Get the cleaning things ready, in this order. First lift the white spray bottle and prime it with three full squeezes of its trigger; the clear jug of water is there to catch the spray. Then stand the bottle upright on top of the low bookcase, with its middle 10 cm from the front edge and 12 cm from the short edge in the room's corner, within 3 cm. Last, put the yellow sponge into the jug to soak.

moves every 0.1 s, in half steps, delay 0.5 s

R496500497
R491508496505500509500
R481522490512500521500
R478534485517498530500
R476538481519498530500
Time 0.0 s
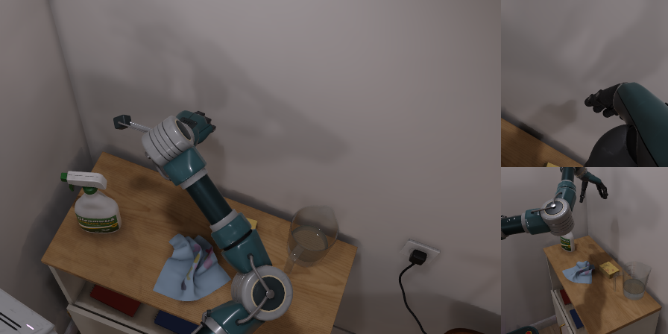C561 R489799429500600500534500594096t515488623i521606624m504606625r487607622l472604602e528783345

R474540482520498532500
R473542481519496533500
R475544480518496531500
R475546480518496531500
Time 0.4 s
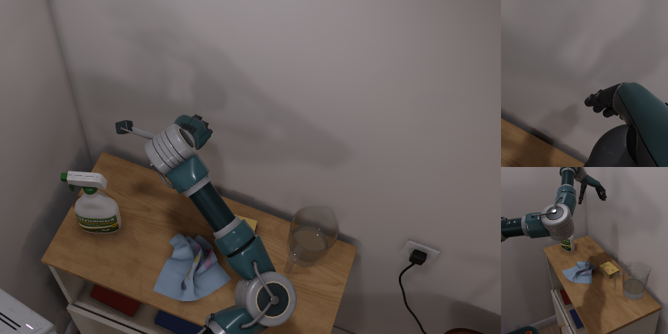C561 R486802428490599505534499594096t515488623i521606624m504606625r487607622l472604602e530786343

R475546480517496534500
R474546478517494534500
R473546481518494531500
R471548482516492532500
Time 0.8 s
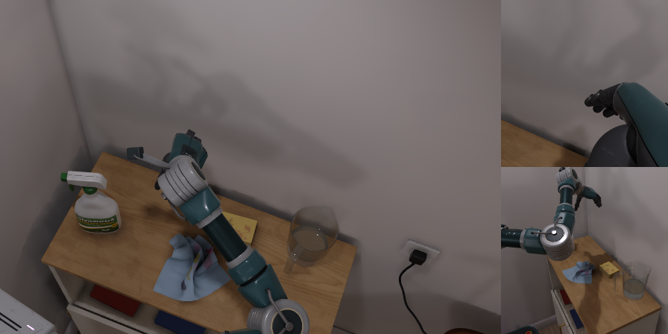C561 R480811425467593518533493594096t515488623i521606624m504606625r487607622l472604602e537799334

R472546483516492532500
R473544485516492532500
R470542487514492533500
R469542490514490533500
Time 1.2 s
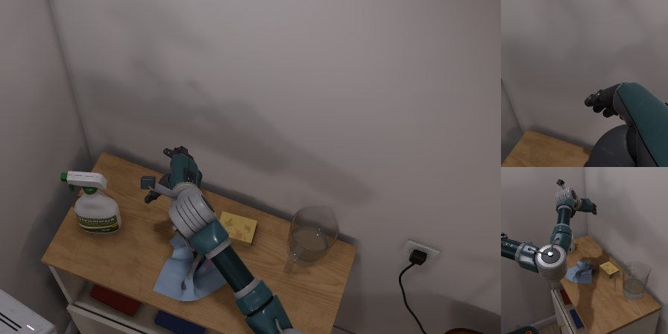C561 R475820421445579527531489594096t515488623i521606624m504606625r487607622l472604602e541811323

R470540491514490533500
R468538492512490534500
R469530494510492531500
R472522499509494525500
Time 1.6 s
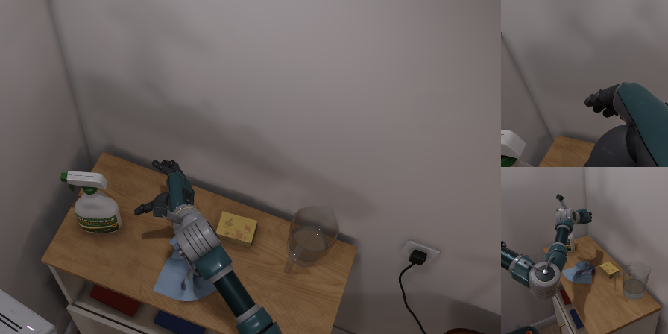C561 R469828418429563531529486595096t515488623i521606624m504606625r487607622l472604602e542823313

R469516501507492521500e515456526
R472516504506494524500e525414548
R479516507507496526500e514414558
R474516507509494529500
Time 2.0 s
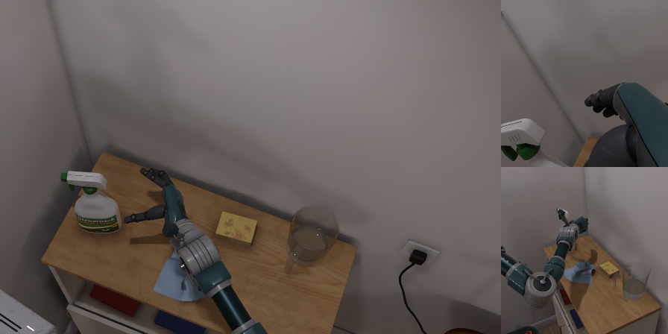C561 R462836416412537530526484595096t515488623i521606624m504606625r487607622l472604602e540831308

R464514509509490532500
R464512509508490530500
R477506504505494518500
R490502499
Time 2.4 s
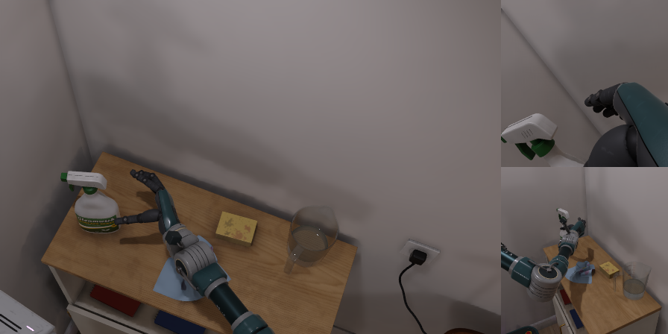C561 R457840417406519527524483596096t515488623i521606624m504606625r487607622l472604602e541825313

R497498499501500502500
R497498499
hold
hold
